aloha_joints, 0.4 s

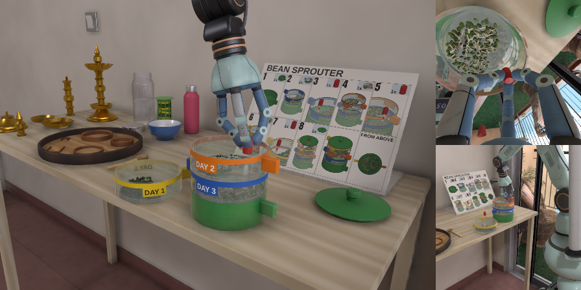R joints 22 21 100 -17 52 96, 424 -253 162, -9 -27 -96, -29 -91 28, 13, tips 0 -15 146, 13 7 146, -12 7 146. Torso joints 279. Base. Camera -176 -416 341, 90 33 -30, 35 -94 2
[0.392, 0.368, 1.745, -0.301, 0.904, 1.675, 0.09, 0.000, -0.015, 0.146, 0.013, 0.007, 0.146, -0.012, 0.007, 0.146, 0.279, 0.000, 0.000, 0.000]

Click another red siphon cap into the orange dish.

[0.391, 0.375, 1.753, -0.305, 0.888, 1.679, 0.00, 0.000, -0.006, 0.142, 0.000, 0.000, 0.139, 0.000, 0.000, 0.139, 0.279, 0.000, 0.000, 0.000]
